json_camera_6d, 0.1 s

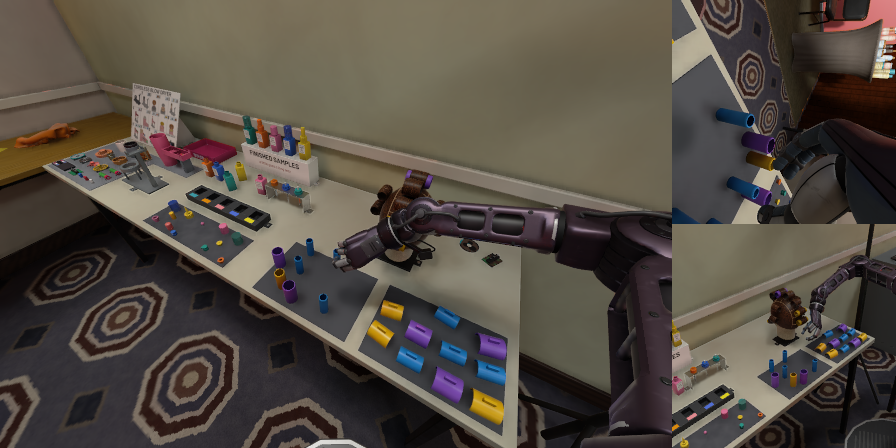R 25 73 555, -42 13 90, -73 54 -42, 32, tips 12 17 104, 20 61 105, 5 62 105, -8 34 55, -18 33 50. Base. Head 0 42. Camera 1337, 0 -74 -67
{"arm": {"position": [0.025, 0.073, 0.555], "rotation": [0.539, 0.832, 0.129, -0.732, 0.539, -0.417], "gripper": 0.032, "thumb": [0.012, 0.017, 0.104], "index": [0.020, 0.061, 0.105], "middle": [0.005, 0.062, 0.105], "ring": [-0.008, 0.034, 0.055], "little": [-0.018, 0.033, 0.050]}, "base": [0.000, 0.000, 0.000], "head": [-0.008, 0.733]}

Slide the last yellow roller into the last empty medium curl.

{"arm": {"position": [-0.003, 0.073, 0.563], "rotation": [0.495, 0.868, -0.036, -0.801, 0.441, -0.404], "gripper": 0.032, "thumb": [0.012, 0.017, 0.104], "index": [0.020, 0.060, 0.105], "middle": [0.005, 0.062, 0.105], "ring": [-0.008, 0.034, 0.055], "little": [-0.018, 0.033, 0.050]}, "base": [0.000, 0.000, 0.000], "head": [-0.007, 0.733]}
